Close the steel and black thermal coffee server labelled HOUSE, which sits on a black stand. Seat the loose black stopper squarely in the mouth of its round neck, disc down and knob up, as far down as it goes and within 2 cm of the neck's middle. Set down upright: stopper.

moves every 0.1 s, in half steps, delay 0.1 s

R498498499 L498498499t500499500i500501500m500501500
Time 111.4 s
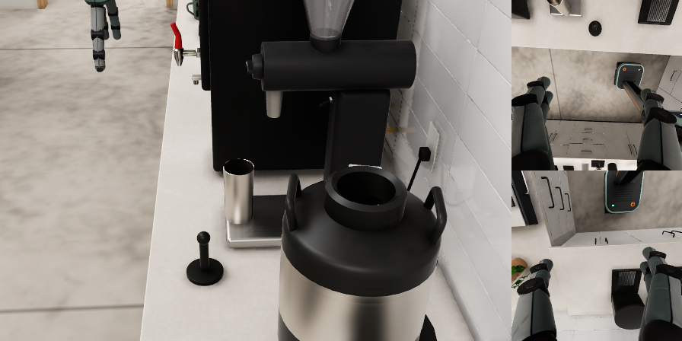C534 R424650291500600500493500600126t500425646i512574647m488574647e349584264 L431609518500600500507500400126t500575645i512426647m488426647e375589476

L504506501499500498500t500491500i500509500m500509500
L516522506498502494500t500488500i500512500m500512500
R498500499 L530540513499502488500t500489500i500511500m500511500
L542554518497502482500t500492500i500511500m500511500
L551566522496502476500t500493500i500511500m500511500
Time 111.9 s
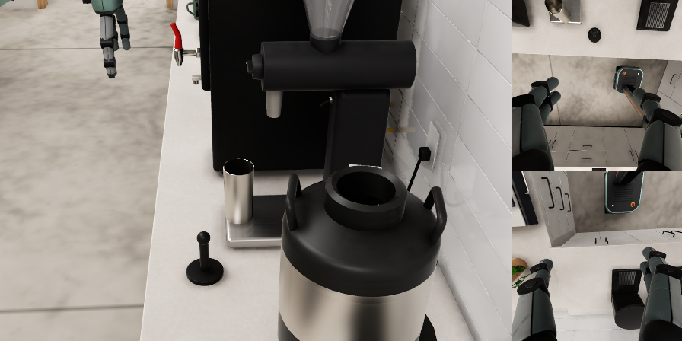C534 R424650291500600500493500600126t500425646i512574647m488574647e349584264 L436615520505600499506499400107t500563646i512439647m488439647e374590478

L556576524497502474500t500494500i500511500m500511500
L560582523497502472500t500494500i500511500m500511500
L561584521498504469500t500494500i500511500m500511500
L561586521498502469500t500493500i500511500m500511500
L561586519498502469500t500492500i500511500m500511500
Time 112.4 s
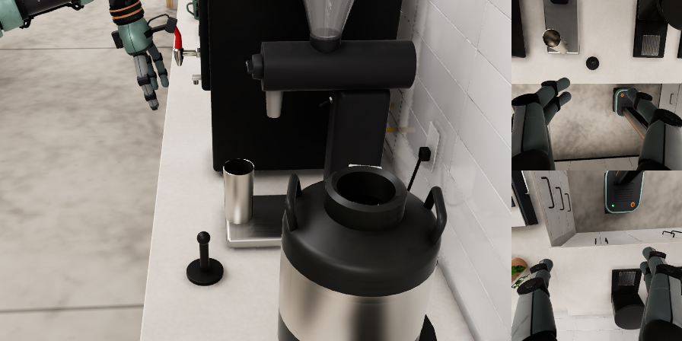C534 R424650291500600500493500600126t500425646i512574647m488574647e349584264 L453637526529596495502494400081t500553646i512455647m488455647e370597487

L561586519500500467500t500491500i500505500m500505500
L560590517500500467500t500491500i500505500m500505500
L556592516501498465500t500491500i500504500m500504500
L554596517501498465500t500491500
L551594513502496462500t500491499i500509499m500509499
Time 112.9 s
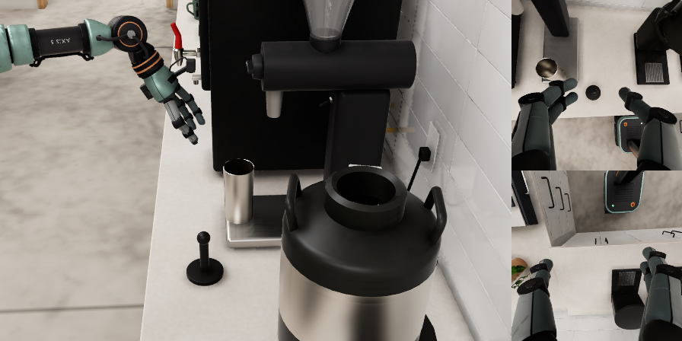C534 R424650291500600500493500600126t500425646i512574647m488574647e349584264 L468659530552585494501492400060t500541646i512464647m488464647e367610497

L549598512504494460500t500497500i500501500m500501500
L543598507506494459500t500499500i500499500m500499500
L534596503506492459500
L521582501507490463500
L510572497506488467500
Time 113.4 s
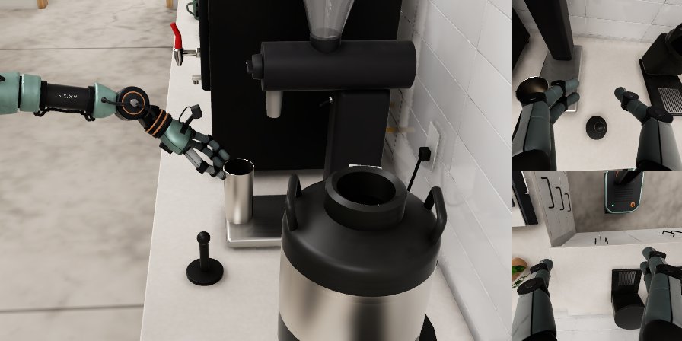C534 R424650291500600500493500600126t500425646i512574647m488574647e349584264 L482686533580560499504494400051t500535646i512467647m488467647e363629505

L503560495507488471500
L494564491509486471500
L484566486510482468500
L474566480510478468500
L464560474511476470500
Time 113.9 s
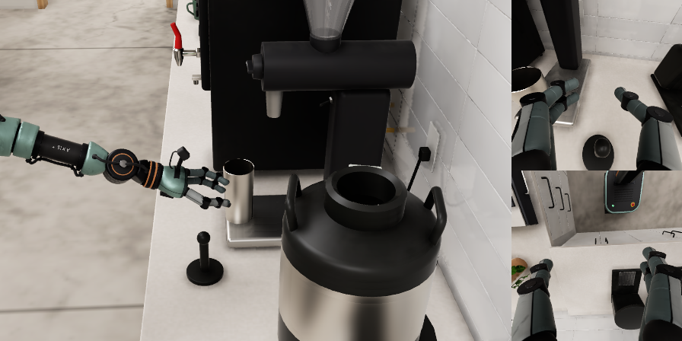C534 R424650291500600500493500600126t500425646i512574647m488574647e349584264 L481703532592535515516498401052t500535646i512466647m488466647e356649508

L453554469511474470500
L441548466509472473500
L439536466509472479500
L441530466508474481500
L451522472507478486500
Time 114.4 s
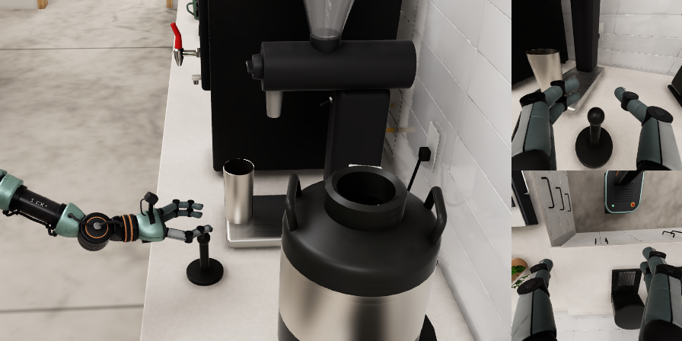C534 R424650291500600500493500600126t500425646i512574647m488574647e349584264 L468716525591512539539500408052t500535646i512466647m488466647e345670505

L464516481504484491500
L479508489503492495500
L490502494501496498500
hold
hold
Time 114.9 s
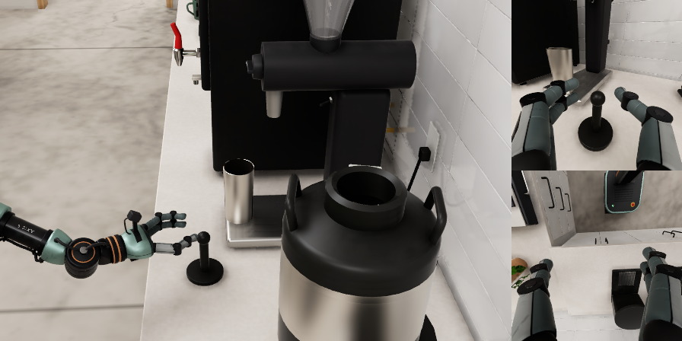C534 R424650291500600500493500600126t500425646i512574647m488574647e349584264 L461719521587505549549500413052t500535646i512466647m488466647e339682500

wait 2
L498496499
L495496497
hold
L498496499
hold
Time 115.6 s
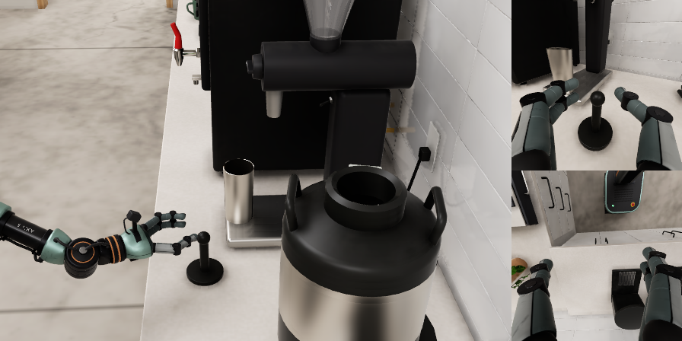C534 R424650291500600500493500600126t500425646i512574647m488574647e349584264 L461719521587505548549500413052t500535646i512466647m488466647e339682500

hold
L504510501t500497500i500502500m500502500
L511522503t500494498i500504499m500504499
L518532506t500497500i500502500m500502500
L520540507t500501500
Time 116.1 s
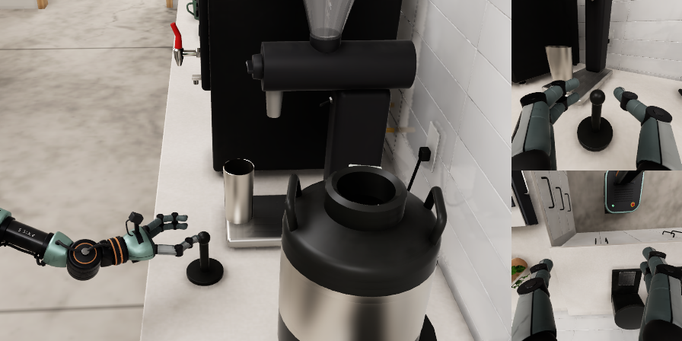C534 R424650291500600500493500600126t500425646i512574647m488574647e349584264 L463721522587505549549500413048t500533645i512468647m488468647e338687497

L521548509
L521548509t500496500i500504500m500504500
L517542508i500505500m500505500
L512534507t500495500i500505500m500505500
L507524504t500497499
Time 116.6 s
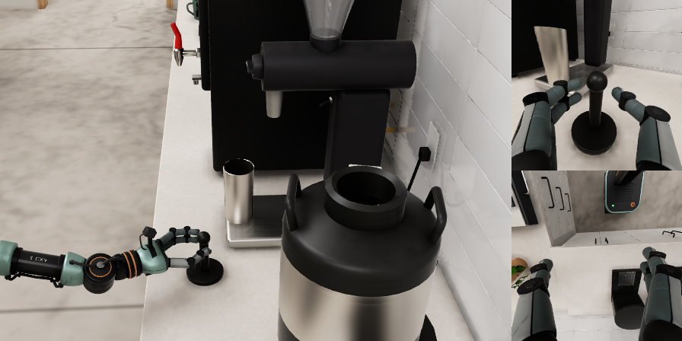C534 R424650291500600500493500600126t500425646i512574647m488574647e349584264 L469733524587505549549500413042t500530645i512471647m488471647e343705485

L504514501t500499500i500501500m500501500
Li500501500m500501500
L498500501
hold
Lt500492500i500508500m500508500
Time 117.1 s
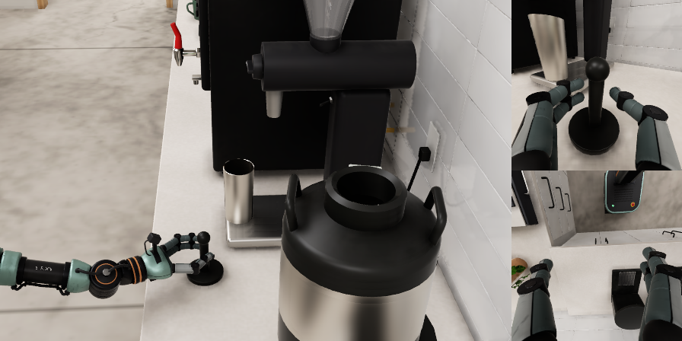C534 R424650291500600500493500600126t500425646i512574647m488574647e349584264 L470737525587505548549500413036t500527645i512474647m488474647e345708482

Lt500498500i500501500m500501500
Lt500495499i500504499m500504499
Lt500495500i500505500m500505500
Lt500496500i500505500m500505500
L498498499t500496500i500504500m500504500
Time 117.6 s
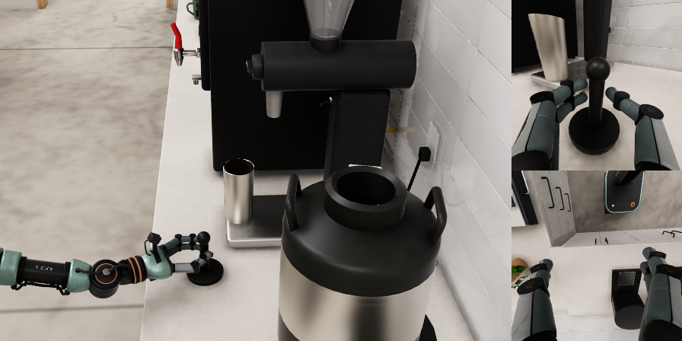C534 R424650291500600500493500600126t500425646i512574647m488574647e349584264 L470737525587505548549500413023t500520645i512480646m488480646e345708482

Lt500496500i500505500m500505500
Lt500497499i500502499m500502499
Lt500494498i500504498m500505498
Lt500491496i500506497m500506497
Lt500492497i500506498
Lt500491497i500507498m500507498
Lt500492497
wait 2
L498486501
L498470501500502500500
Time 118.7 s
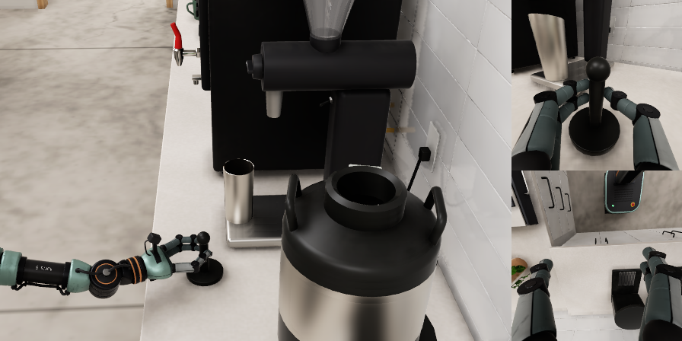C534 R424650291500600500493500600126t500425646i512574647m488574647e349584264 L470737525587505549549500413017t500517645i512483646m488483646e345708482

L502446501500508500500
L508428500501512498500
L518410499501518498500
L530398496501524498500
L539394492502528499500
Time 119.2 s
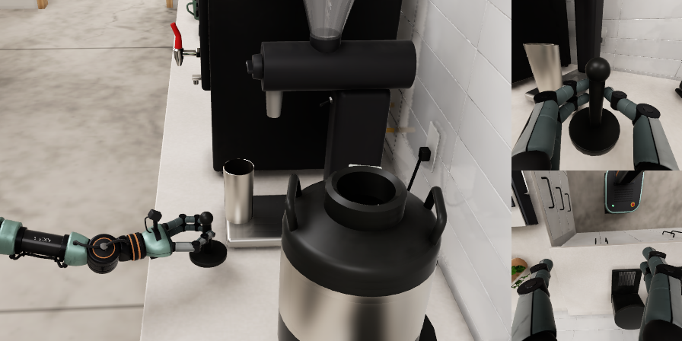C534 R424650291500600500493500600126t500425646i512574647m488574647e349584264 L473720525592504539539500408017t500517645i512483646m488483646e344696492

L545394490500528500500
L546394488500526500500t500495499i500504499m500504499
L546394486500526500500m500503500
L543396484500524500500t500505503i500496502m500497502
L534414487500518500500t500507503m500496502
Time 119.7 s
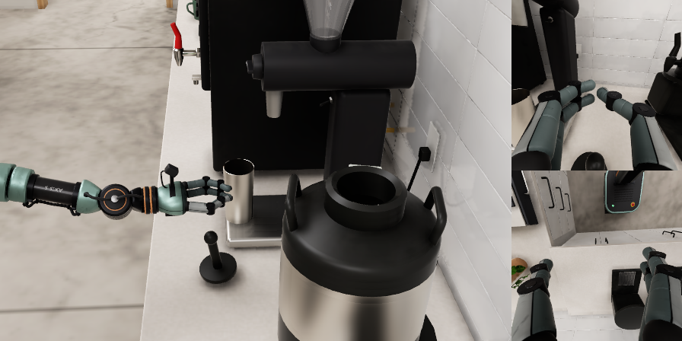C534 R424650291500600500493500600126t500425646i512574647m488574647e349584264 L486693522599505515515500401001t500509642i512490644m488490644e350674504

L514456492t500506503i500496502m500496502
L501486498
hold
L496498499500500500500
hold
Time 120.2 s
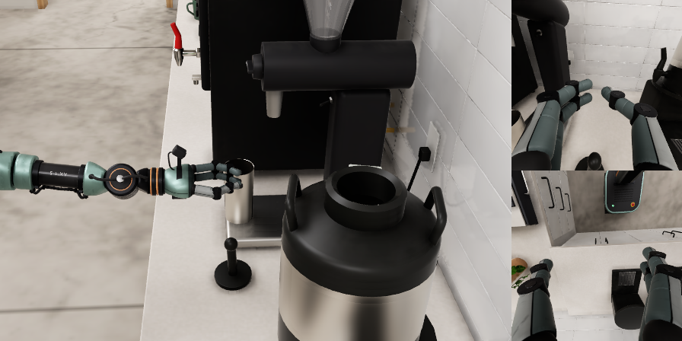C534 R424650291500600500493500600126t500425646i512574647m488574647e349584264 L489685520599505510510500400012t500515646i512486646m488486647e353670505

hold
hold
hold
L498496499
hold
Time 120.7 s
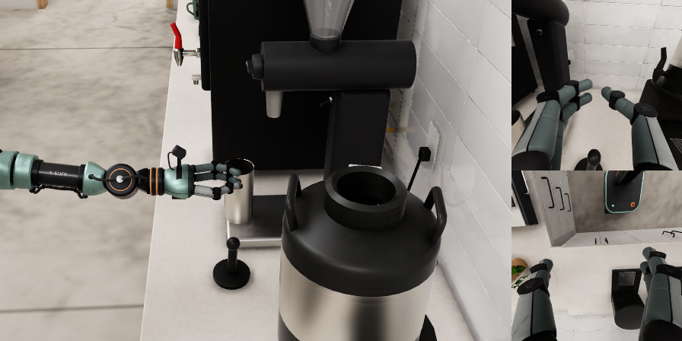C534 R424650291500600500493500600126t500425646i512574647m488574647e349584264 L489685520599505510510500400012t500515646i512486646m488486647e353669506

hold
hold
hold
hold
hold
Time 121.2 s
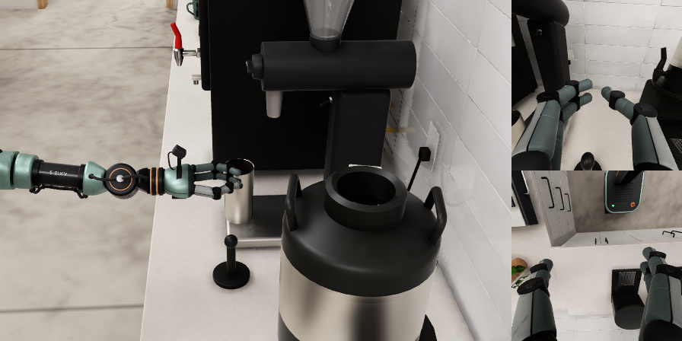C534 R424650291500600500493500600126t500425646i512574647m488574647e349584264 L489685520599505510510500400012t500515646i512486646m488486647e353670506

hold
L491516496499496498500t500508500i500492500m500491500
L484536494501492498500t500517500i500483500m500483500
L477558490501488498500t500518500i500482500m500481500
L470568487501484496500m500487500
L460584484499478498500
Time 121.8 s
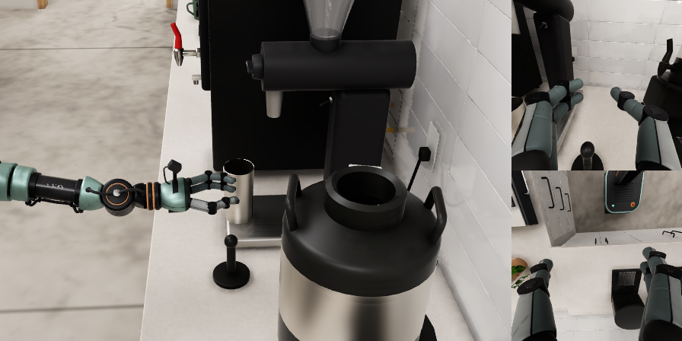C534 R424650291500600500493500600126t500425646i512574647m488574647e349584264 L486694519599503516516500401044t500531646i512470646m488470647e351674504

L454590483500476500500i500497500
L456580481501476502500
L460572482499478502500
L469554485499482502500
L477536490499488502500
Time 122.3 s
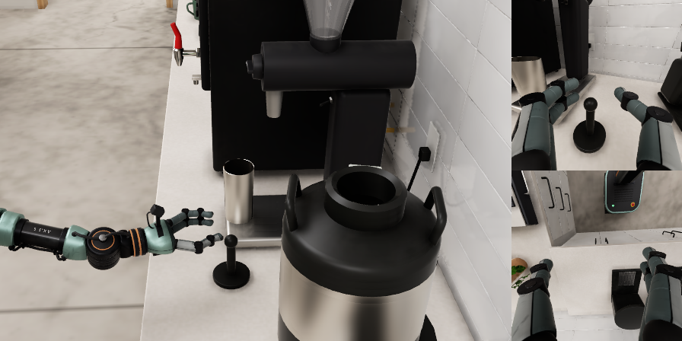C534 R424650291500600500493500600126t500425646i512574647m488574647e349584264 L475715516593504536536500407051t500535646i512466646m488466647e344692495

L486518493499492502500
L493506498
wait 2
L498498499
hold
L498500501t500499500m500501500
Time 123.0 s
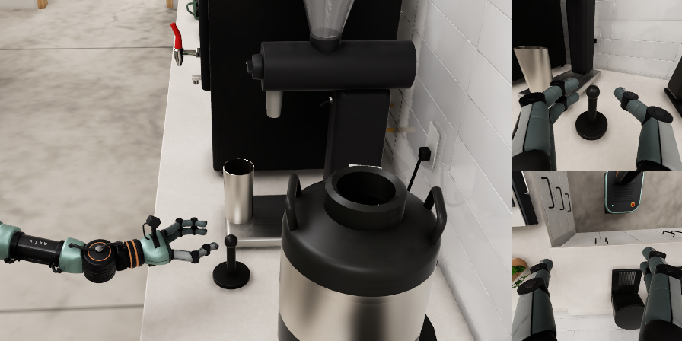C534 R424650291500600500493500600126t500425646i512574647m488574647e349584264 L473719515591505541541500409051t500535646i512466646m488466647e343697491

L505508505t500496499i500503500m500503499
L513520511t500499500i500502500m500502500
L521532517t500496500i500503500m500503500
L528540520t500501500i500501500m500500501
L532546520
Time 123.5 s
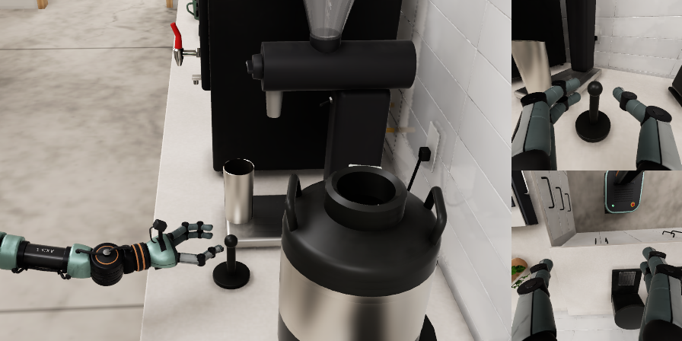C534 R424650291500600500493500600126t500425646i512574647m488574647e349584264 L477725518591505541541500409046t500532646i512468646m488469647e345703487

L532546519t500496500i500504500m500504500
L526538514i500505500m500506499
L521530511
L514522507t500497500
L509514504t500499500m500501500
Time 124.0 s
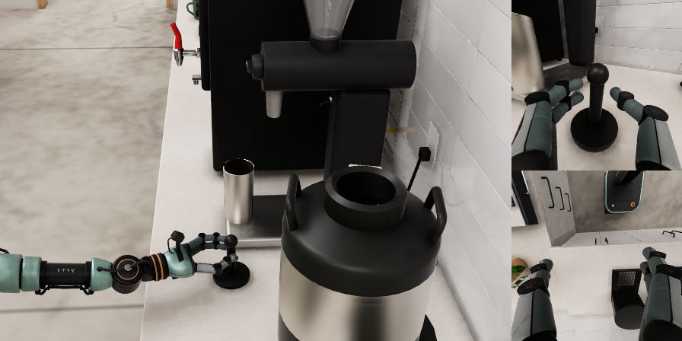C534 R424650291500600500493500600126t500425646i512574647m488574647e349584264 L485736522591505541541500409038t500528645i512473646m488473646e356712478

Lt500496499i500502500m500502500
L500500500t500501500i500501500m500500501
L498498501t500501500
L498498501t500497500i500503500m500504500
Lt500489500i500511500m500512499
Lt500498500i500502500m500503499
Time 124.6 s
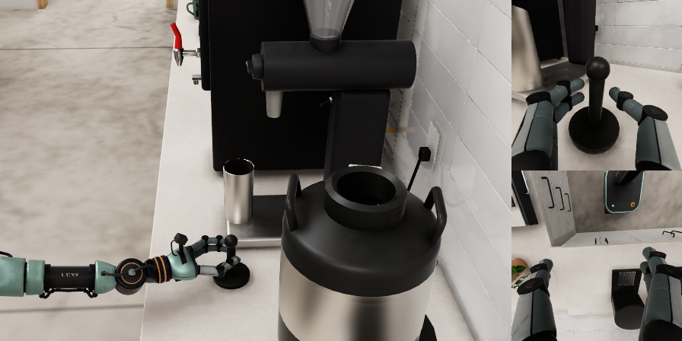C534 R424650291500600500493500600126t500425646i512574647m488574647e349584264 L486737522591505541541500409036t500527645i512474646m488474647e359713477

Lt500499500i500502500m500502500
Lt500496500i500505500m500504500
Lt500496500i500505500m500504500
Lt500496500i500505500m500505500
Lt500499499i500501499m500501499
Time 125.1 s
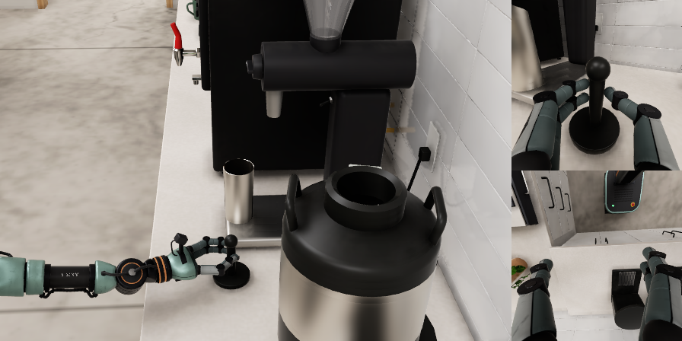C534 R424650291500600500493500600126t500425646i512574647m488574647e349584264 L486737523591505541541500409020t500519645i512482647m488482647e359713477

Lt500495498i500503499m500504499
Lt500491497i500506498m500506498
Lt500491497i500506498m500507498
Lt500491497i500507498m500507498
Lt500491497
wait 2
L498492499
L498482499500502500500
L498460501502506499500
L501438502501512498500
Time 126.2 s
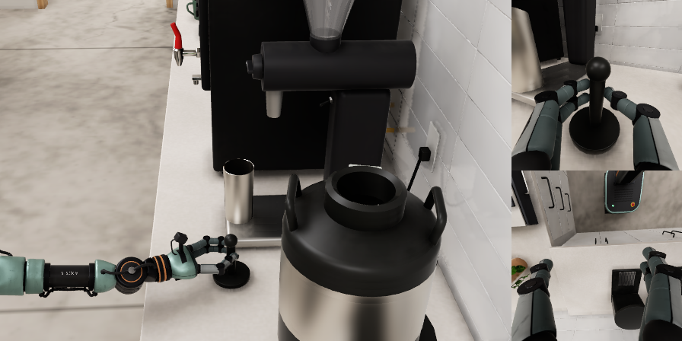C534 R424650291500600500493500600126t500425646i512574647m488574647e349584264 L486736523591505540540500408017t500518645i512483646m488483646e358712478

L506412500501520498500
L512396497500526500500
L517388495500528500500
L523386494500528500500
L527388491500526500500
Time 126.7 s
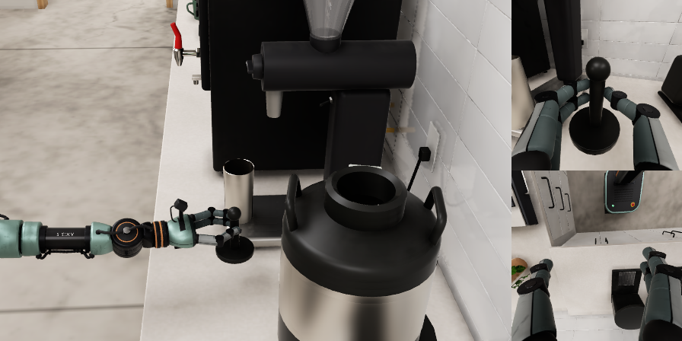C534 R424650291500600500493500600126t500425646i512574647m488574647e349584264 L489714522597505523523500403017t500518645i512483646m488483646e355699491

L527390487500524500500
L527388485500520500500
L527390485500518500500
L526390483500518500500
L523390479499516498500
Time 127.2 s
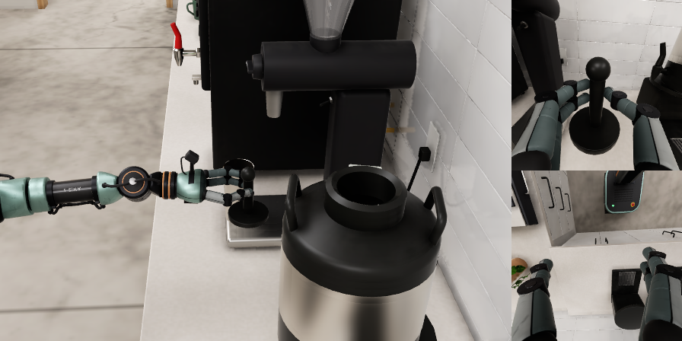C534 R424650291500600500493500600126t500425646i512574647m488574647e349584264 L496685519600505502502500400017t500518645i512483646m488483646e360685500

L521390476501514498500
L520388472501514498500
L519392468500514500500
L518394466500512500500
L515394463499510498500
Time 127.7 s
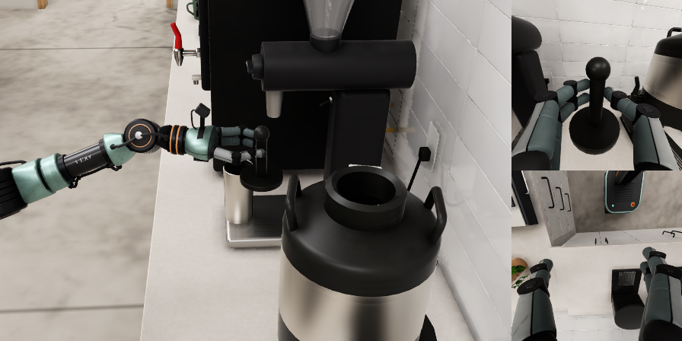C534 R424650291500600500493500600126t500425646i512574647m488574647e349584264 L503657512599505488488500401017t500518645i512483646m488483646e372681500

L515394461499508498500
L516394459502506499500
L515396457502506499500
L516396450
L515398448499504498500
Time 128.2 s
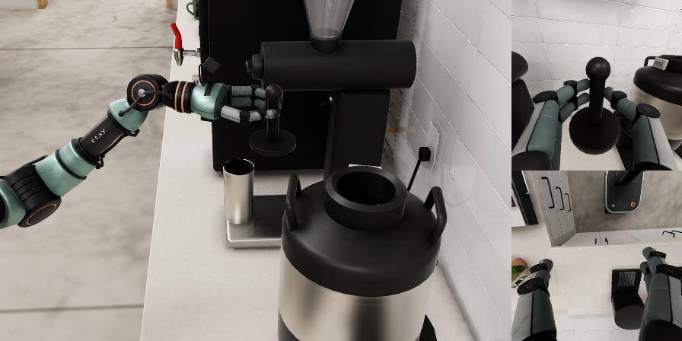C534 R424650291500600500493500600126t500425646i512574647m488574647e349584264 L508630502598505481481500402017t500518645i512483646m488483646e391676494

L516402444
L519404439500502500500
L521410432500502500500
L526416425499504498500
L529430416
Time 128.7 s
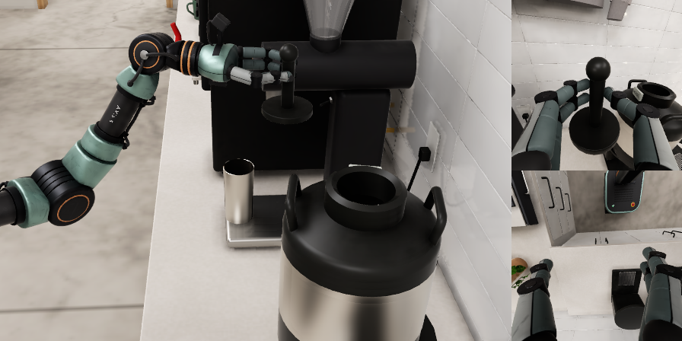C534 R424650291500600500493500600126t500425646i512574647m488574647e349584264 L512608489598505479479500402017t500518645i512483646m488483646e411666482

L534440408500502500500
L537458405500502500500
L542472400500504500500
L542490400500504500500
L540500401
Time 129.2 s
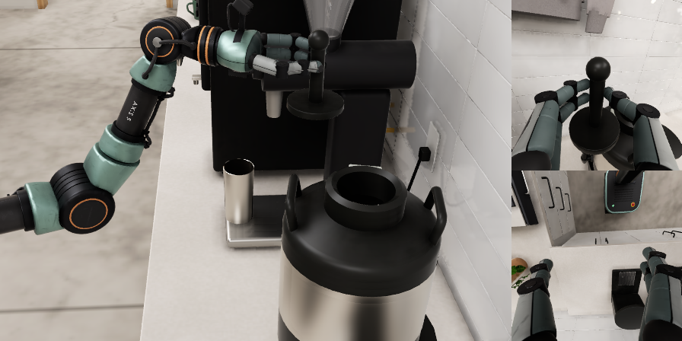C534 R424650291500600500493500600126t500425646i512574647m488574647e349584264 L523593463597505475475500403017t500518645i512483646m488483646e425656463

L539510399500502500500
L540518401
L535520412500502500500
L528518426500502500500
L519512445500502500500
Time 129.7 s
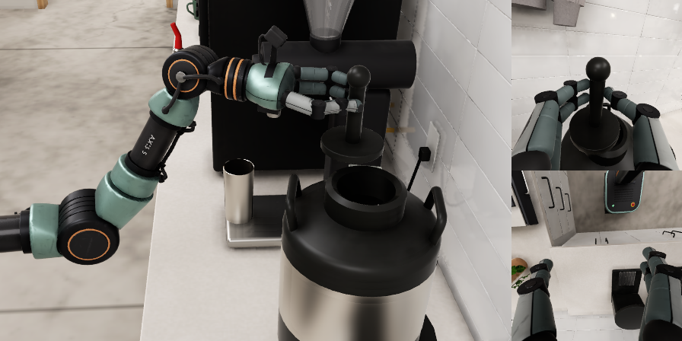C534 R424650291500600500493500600126t500425646i512574647m488574647e349584264 L533595440596505474474500403017t500518645i512483646m488483646e432657445

L509508464
L502504483
hold
hold
L497496503
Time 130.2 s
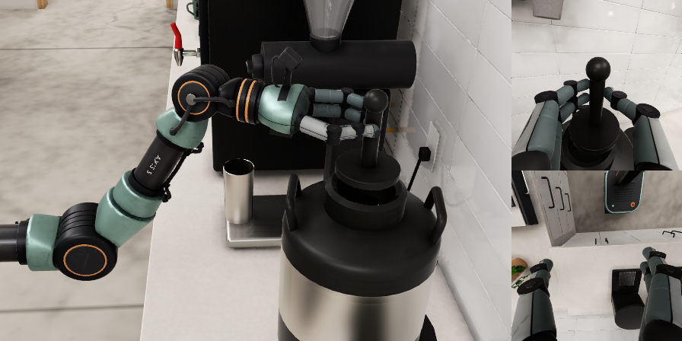C534 R424650291500600500493500600126t500425646i512574647m488574647e349584264 L537598428596505473473500404017t500518645i512483646m488483647e433658439

hold
L500502506
L501512512
L502526514
L499532513
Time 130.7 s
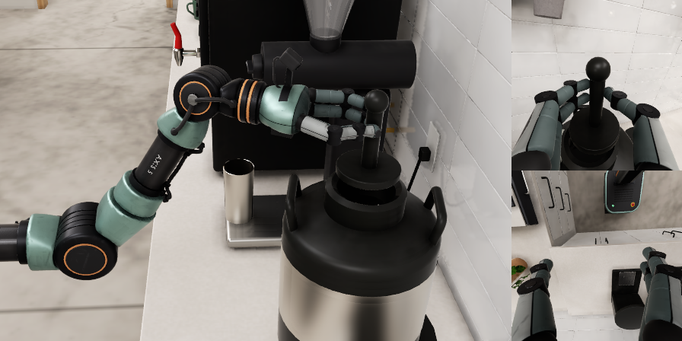C534 R424650291500600500493500600126t500425646i512574647m488574647e349584264 L538600429596505473473500404017t500518645i512483646m488483647e433659440

L498528509
L497518503
L496512499
L496512499
hold
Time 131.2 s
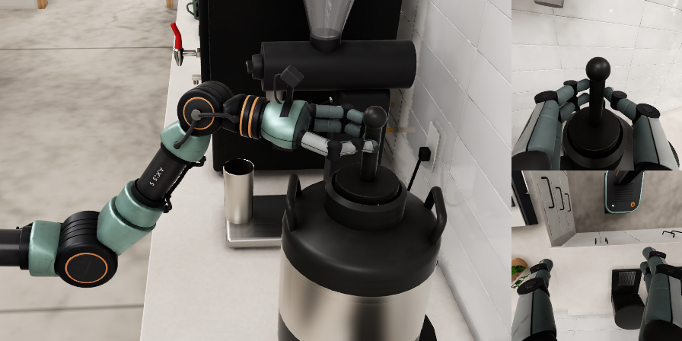C534 R424650291500600500493500600126t500425646i512574647m488574647e349584264 L538607431596505473473500404017t500518645i512483646m488483647e432664441

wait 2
Lt500494498i500506498m500506498
Lt500498499i500502499m500502499
Lt500501500i500499500m500499500
L498502501t500502500i500498500m500498500
Lt500503500i500497500m500497500
L498500501t500504500i500495500m500495500
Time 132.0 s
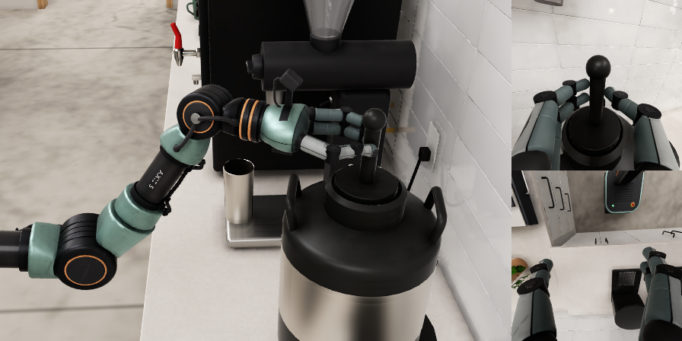C534 R424650291500600500493500600126t500425646i512574647m488574647e349584264 L538608431596505473473500404021t500520645i512482647m488481647e431665441

Lt500504500i500495500m500495500
Lt500503500
Lt500502500
hold
L494496502t500505500i500496500m500496500
L486496504t500513500i500488500m500488500
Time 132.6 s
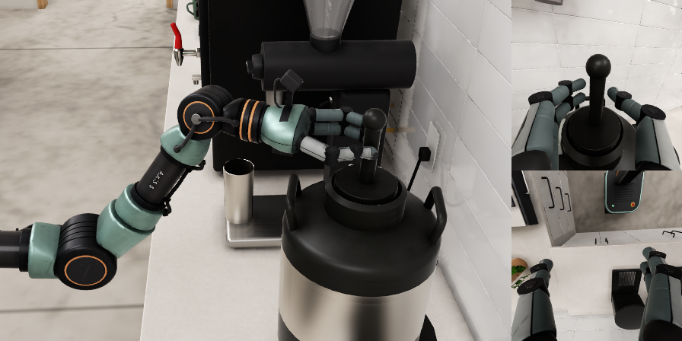C534 R424650291500600500493500600126t500425646i512574647m488574647e349584264 L538608431596505473473500404031t500525645i512476647m488476647e431665441

L473494507t500516500i500484500m500484500
L458492513
L444488517
L429480521
L419476521
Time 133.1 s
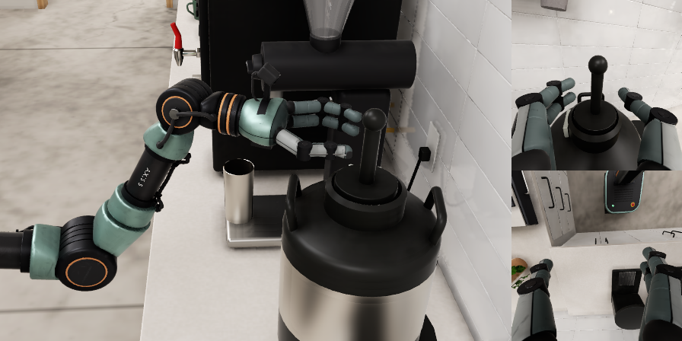C534 R424650291500600500493500600126t500425646i512574647m488574647e349584264 L529606434596505473473500404063t500541645i512461647m488460647e430669444

L423476522
L437478519
L456482512
L469488506
L483492505
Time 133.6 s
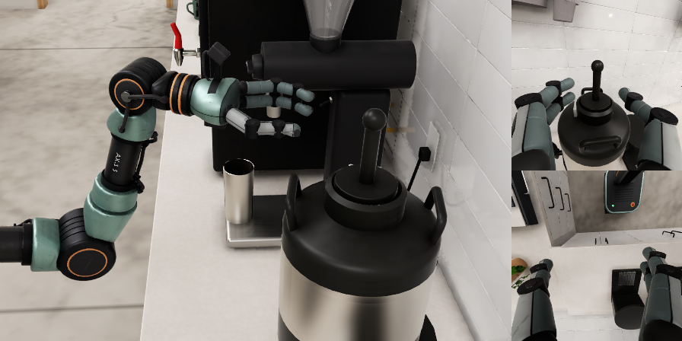C534 R424650291500600500493500600126t500425646i512574647m488574647e349584264 L513601438596505473473500404064t500541645i512460647m488460647e427671452

hold
hold
hold
hold
hold
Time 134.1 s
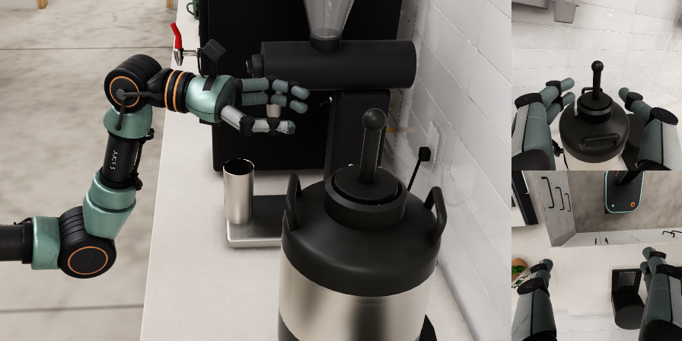C534 R424650291500600500493500600126t500425646i512574647m488574647e349584264 L512600439596505473473500404064t500541645i512460647m488460647e427671453

L496498501
hold
hold
hold
hold
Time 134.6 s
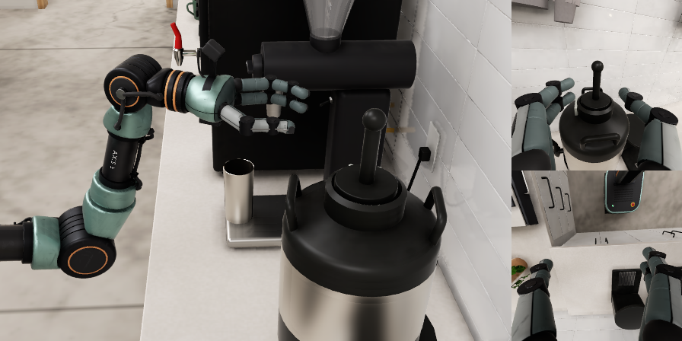C534 R424650291500600500493500600126t500425646i512574647m488574647e349584264 L512600439596505473473500404064t500541645i512460647m488460647e427671453

done
